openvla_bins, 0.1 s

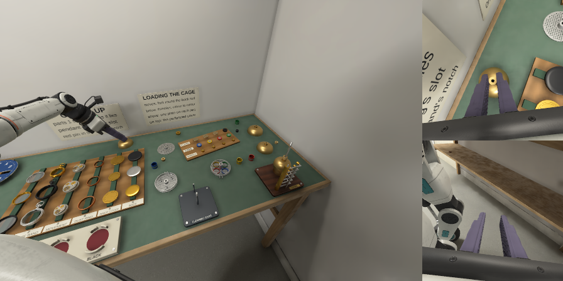R 212 496 435, -78 7 63, 49 -56 67, 30. L -435 -13 736, 31 45 84, 75 42 -50, 16. Base. Camera 1362, 0 -77 -64

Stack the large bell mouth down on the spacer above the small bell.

128 128 128 128 128 128 60 128 127 127 128 128 128 0 128 128 128
